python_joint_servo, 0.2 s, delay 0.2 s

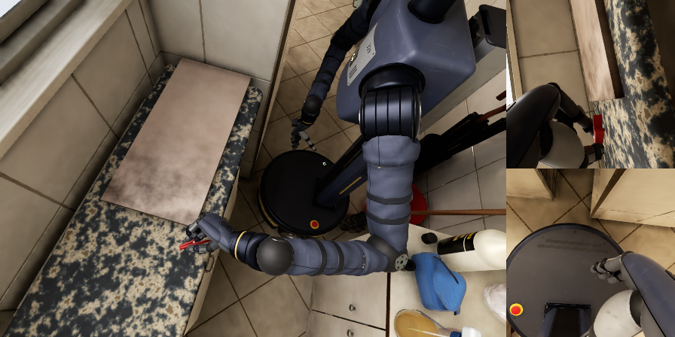R joints 8 33 -83 109 18 -68 111, 125 -31 618, -57 44 -70, 63 -31 -71, 96, tips 15 -12 123, 21 106 124, 4 106 125, -13 107 122, -28 104 102. L joints -33 37 51 118 -101 51 89, 404 540 958, 66 48 -58, -62 78 -6, 2, tips 14 -32 124, 17 -53 126, 6 -45 63, -10 -43 56, -22 -41 51. Torso joints 699. Camera 295 610 1585, 2 -43 -90, -96 -26 10
right.servo_j([0.140, 0.582, -1.448, 1.901, 0.320, -1.193, 1.933])
right.gripper.move(0.096)
right.move_thumb(0.015, -0.012, 0.123)
right.move_index(0.021, 0.106, 0.124)
right.move_middle(0.004, 0.106, 0.125)
right.move_ring(-0.013, 0.107, 0.122)
right.move_little(-0.028, 0.104, 0.102)
left.servo_j([-0.584, 0.643, 0.892, 2.062, -1.768, 0.887, 1.552])
left.gripper.move(0.002)
left.move_thumb(0.014, -0.032, 0.124)
left.move_index(0.017, -0.053, 0.126)
left.move_middle(0.006, -0.045, 0.063)
left.move_ring(-0.010, -0.043, 0.056)
left.move_little(-0.022, -0.041, 0.051)
torso.move(0.699)

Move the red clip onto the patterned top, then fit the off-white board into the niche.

right.servo_j([0.140, 0.582, -1.448, 1.902, 0.319, -1.194, 1.934])
left.servo_j([-0.399, 0.713, 0.717, 1.871, -2.039, 0.777, 1.739])
left.gripper.move(0.000)
left.move_thumb(0.017, -0.049, 0.118)
left.move_index(0.019, -0.035, 0.118)
left.move_middle(0.006, -0.045, 0.062)
left.move_ring(-0.011, -0.043, 0.056)
left.move_little(-0.021, -0.041, 0.051)
